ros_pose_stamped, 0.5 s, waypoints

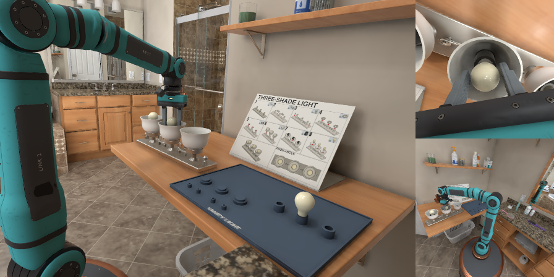R 432 399 935, 0 0 -100, -89 46 0, 52. Base. Camera 299 -630 1156, 26 93 -26, 96 -26 5
pose: {position: {x: 0.4320, y: 0.3992, z: 0.9345}, orientation: {x: 0.521, y: -0.854, z: 0.000, w: 0.000}}
gripper: {position: 0.0517}
base: {forward: 0.0000, left: 0.0000, turn_left: 0.000}

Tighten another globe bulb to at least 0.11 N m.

pose: {position: {x: 0.4316, y: 0.3996, z: 0.9339}, orientation: {x: 0.656, y: -0.754, z: 0.001, w: 0.001}}
gripper: {position: 0.0472}
